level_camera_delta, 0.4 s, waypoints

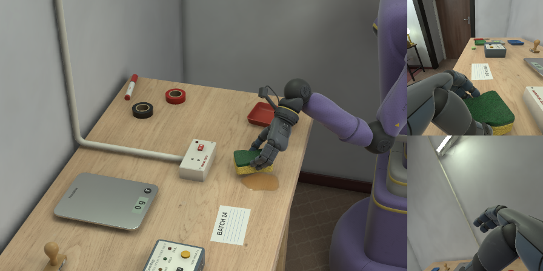R 327 655 1811, -34 24 -91, -91 -32 26, 83, tips 17 -11 104, 26 92 107, 7 92 107. L 127 1043 1381, -62 78 -6, -10 0 100, 46, tips 17 -10 106, 26 -72 107, 7 -72 107. Camera 1094, 0 58 82, 100 1 0

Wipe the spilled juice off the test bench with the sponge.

R500500500500500500500 L495519481500500500485t500496500i500503500m500502500
